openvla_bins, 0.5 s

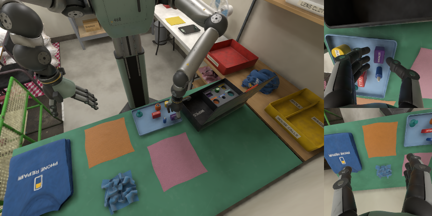R -341 -1 576, 0 59 81, 93 -29 21, 126, tips 0 -75 145, 23 74 147, 0 74 147, -23 74 147. L 76 35 922, -2 54 84, 37 79 -49, 38, tips 0 29 145, 23 -27 147, 0 -27 147, -23 -27 147. Base. Camera 820, 0 -59 -81

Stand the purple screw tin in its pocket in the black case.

128 128 128 128 128 128 255 128 128 128 128 128 128 128 128 128 128 128 128 129 134 136 128 128 128 78 128 128 128 128 128 128 128 128 128 128 128 128 128 128 128
